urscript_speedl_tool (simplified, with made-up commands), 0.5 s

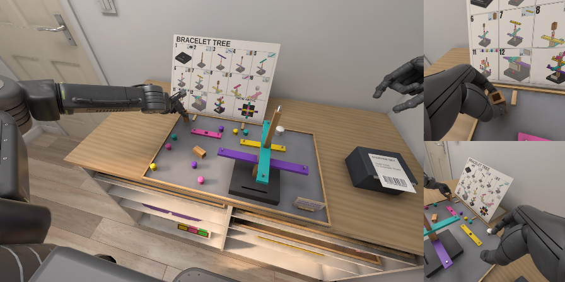R 344 194 285, -49 87 -9, -18 0 98, 20, tips 13 16 105, 13 62 105, 5 36 62, -9 34 56, -18 33 50. L -106 427 538, 47 86 17, 33 0 -94, 9, tips 13 -25 104, 13 -54 106, 6 -38 53, -9 -35 48, -18 -34 43. Base. Camera 493, 0 74 67, 100 0 0

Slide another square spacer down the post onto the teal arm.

right: speedl(in_tool([0.000, 0.000, 0.000, 0.00, 0.00, 0.00]), a=5)
right: rq_move(192)
right: set_thumb([0.000, 0.000, 0.000])
right: set_index([0.000, 0.000, 0.000])
right: set_middle([0.000, 0.000, 0.000])
right: set_ring([0.000, 0.000, 0.000])
right: set_little([0.000, 0.000, 0.000])
left: speedl(in_tool([0.145, 0.167, -0.101, -0.16, 0.00, 0.26]), a=5)
left: rq_move(255)
left: set_thumb([0.000, 0.000, 0.000])
left: set_index([0.000, 0.000, 0.000])
left: set_middle([0.000, 0.000, 0.000])
left: set_ring([0.000, 0.000, 0.000])
left: set_little([0.000, 0.000, 0.000])
set_base([0.000, 0.000, 0.000])
